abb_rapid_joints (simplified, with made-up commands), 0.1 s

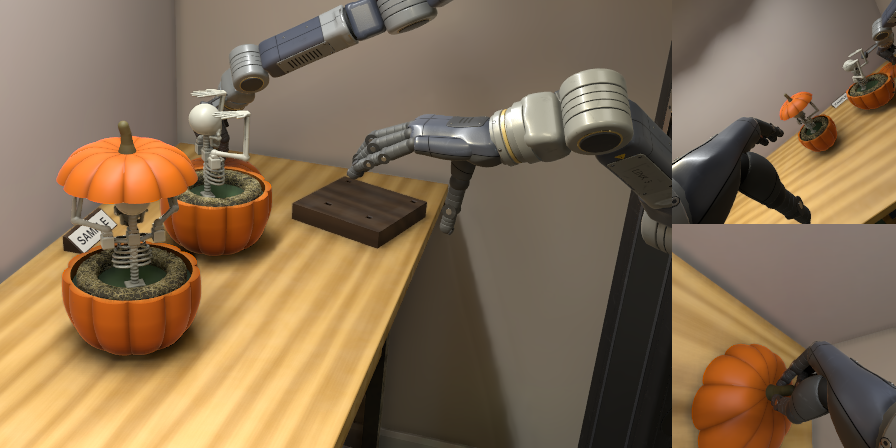R joints 60 56 -88 27 27 -40 49, 467 -662 61, -21 -15 -96, 59 -80 0, 2, tips 15 32 124, 16 55 126, 6 44 69, -10 40 61, -21 40 55. L joints 7 1 11 122 51 -84 -47, 430 140 317, 32 -29 -90, -67 60 -43, 96, tips 15 12 123, 21 -106 124, 4 -106 125, -13 -107 122, -28 -104 102. Torso joints 712. Base. Camera 856 1024 737, -33 -84 -43, -94 33 6
T_ROB_R: MoveAbsJ [60.1,56.3,-88.2,27.4,27.4,-39.7,49.3], v10, fine, tool0;
T_ROB_R: g_MoveTo 2.5;
T_ROB_R: Set_thumb [14.9,31.8,124.4];
T_ROB_R: Set_index [16.3,55.0,126.1];
T_ROB_R: Set_middle [6.1,43.6,68.6];
T_ROB_R: Set_ring [-9.6,40.3,60.9];
T_ROB_R: Set_little [-20.9,40.2,55.0];
T_ROB_L: MoveAbsJ [7.1,1.4,11.2,122.3,50.9,-83.5,-47.1], v10, fine, tool0;
T_ROB_L: g_MoveTo 96.0;
T_ROB_L: Set_thumb [15.0,12.0,123.1];
T_ROB_L: Set_index [21.1,-105.7,124.2];
T_ROB_L: Set_middle [4.0,-106.2,125.3];
T_ROB_L: Set_ring [-12.5,-106.9,121.5];
T_ROB_L: Set_little [-28.1,-104.4,102.2];
Set_torso [711.7];
Set_base [0.0,0.0,0.0];

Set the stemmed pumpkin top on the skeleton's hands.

T_ROB_R: MoveAbsJ [65.5,59.3,-90.2,37.7,28.3,-46.2,49.3], v500, fine, tool0;
T_ROB_R: g_MoveTo 0.0;
T_ROB_R: Set_thumb [16.0,44.6,120.6];
T_ROB_R: Set_index [18.3,42.6,121.7];
T_ROB_R: Set_middle [6.1,43.6,65.6];
T_ROB_R: Set_ring [-9.6,40.3,58.8];
T_ROB_R: Set_little [-20.9,40.2,53.0];
T_ROB_L: MoveAbsJ [7.2,1.3,11.3,122.3,51.0,-83.6,-47.1], v10, fine, tool0;
